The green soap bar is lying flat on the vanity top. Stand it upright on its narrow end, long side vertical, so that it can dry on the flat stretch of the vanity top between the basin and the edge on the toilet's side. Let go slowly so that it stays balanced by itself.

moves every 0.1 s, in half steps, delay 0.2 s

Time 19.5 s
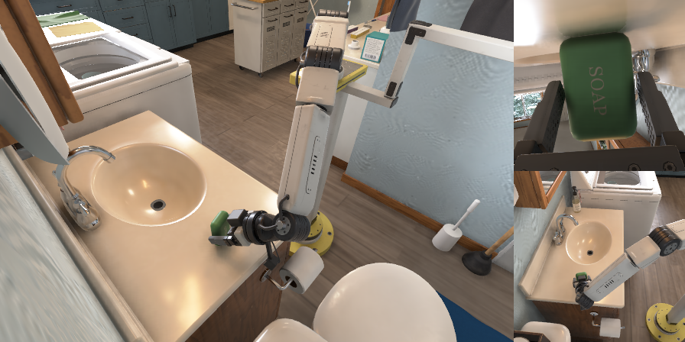C542 R479632340425555536456500410059

hold
hold
R508492496500500500504
R523480489
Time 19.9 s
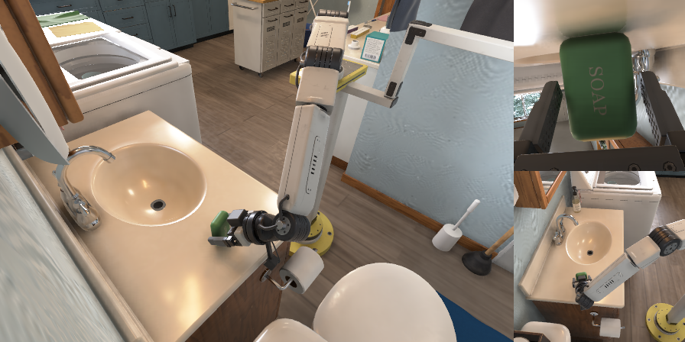C542 R479632340425555536456500410064

R538462481
R550442477
R551422475
R546410478
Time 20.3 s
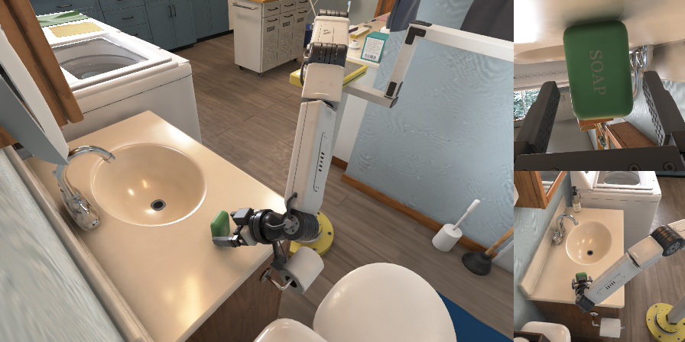C542 R484627338425555536456500410068

R535416485
R523432489
R513458494
R505482498
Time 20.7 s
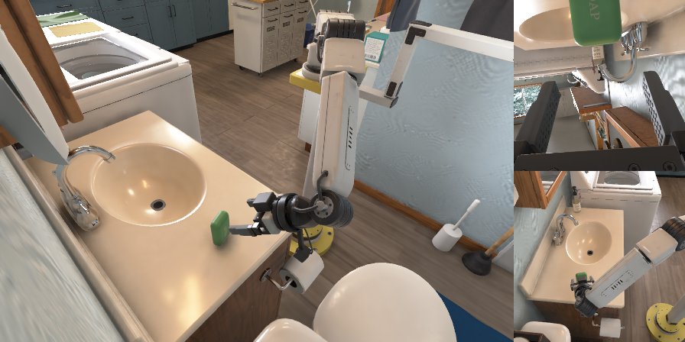C542 R493610333424555536457500410068

hold
hold
hold
hold
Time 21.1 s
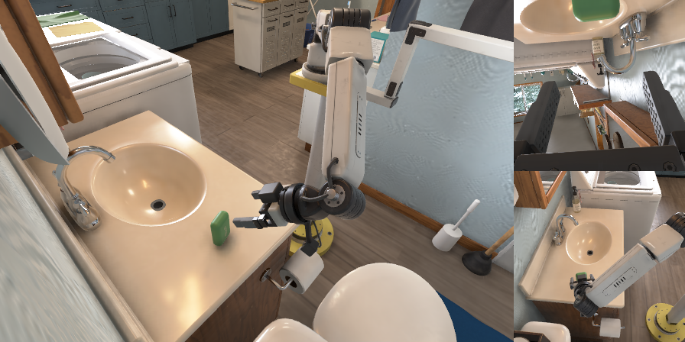C542 R495604333425555536456500410068

hold
hold
hold
hold
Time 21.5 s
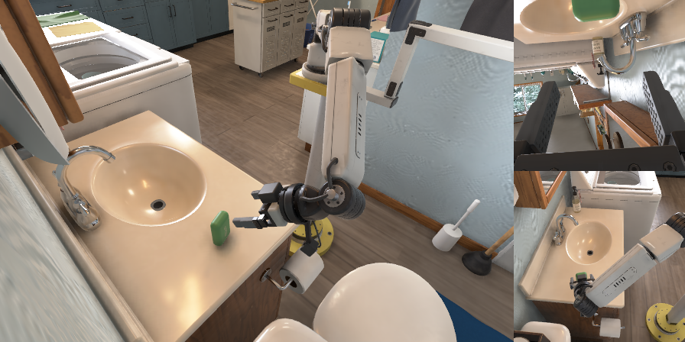C542 R495604333425555536456500410068

hold
hold
hold
hold
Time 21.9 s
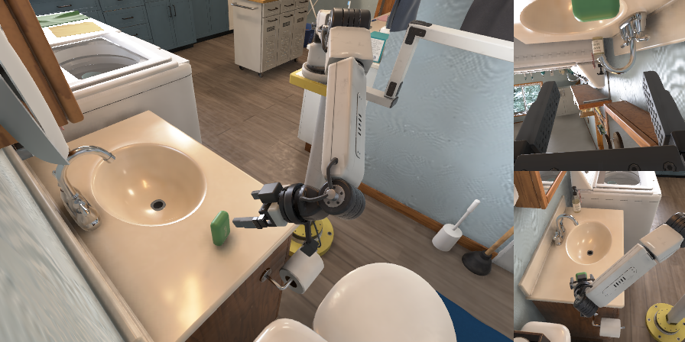C542 R495604333425555536456500410068

done
